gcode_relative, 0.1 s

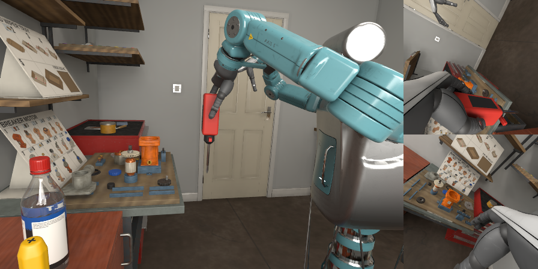R 446 -234 398, 0 0 -100, 100 0 0, 96, tips 15 -12 123, 21 106 124, 4 106 125. L 504 262 330, 33 9 -94, -26 97 0, 36, tips 15 -21 124, 21 -72 125, 4 -72 125. Base. Camera 405 890 392, 19 -96 -19, -98 -20 3

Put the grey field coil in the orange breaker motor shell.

T2 G91 G1 X0.0 Y0.0 Z0.0 A0.0 B0.0 C0.0 S21.6
M100 (base) 5.2 -17.7 1.2
